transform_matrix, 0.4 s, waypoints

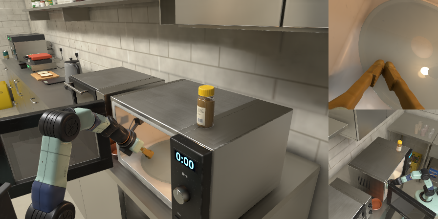R 429 -170 968, 49 -46 -74, -68 -73 0, 0. Camera -350 -340 1468, 92 12 -37, 12 -99 -3
matrix: 0.541 -0.683 0.490 0.429 -0.507 -0.730 -0.458 -0.170 0.671 -0.001 -0.742 0.968; gripper: 0.000

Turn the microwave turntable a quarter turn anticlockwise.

matrix: 0.540 -0.684 0.490 0.379 -0.512 -0.729 -0.455 -0.176 0.668 -0.005 -0.744 0.968
